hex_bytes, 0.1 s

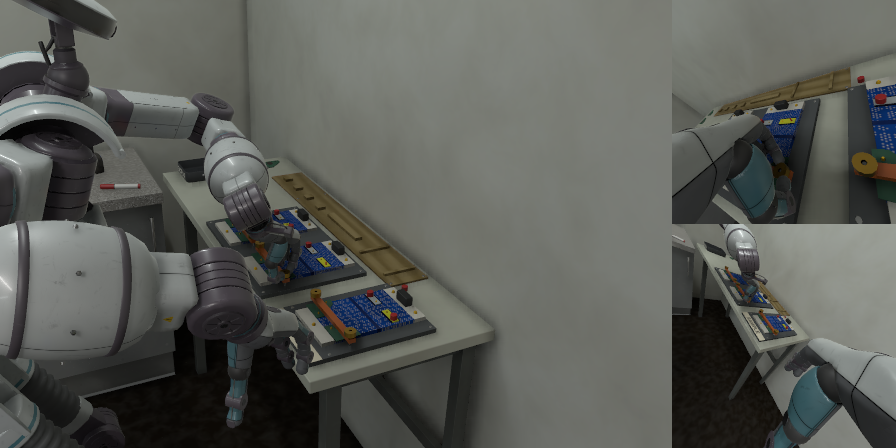R -88 629 791, 0 100 0, 51 0 86, 119, tips 21 -14 152, 30 130 154, 6 130 155. L -107 802 1418, 0 100 0, -41 0 -91, 8, tips 24 -38 134, 26 -79 136, 9 -54 93. Base. Camera 824, 1 42 91, 100 -2 0

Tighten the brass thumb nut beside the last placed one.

800800800800800800000800800800800800800800800800800800800800800800FFF80C7A27DE8138537D78008077DD800800800
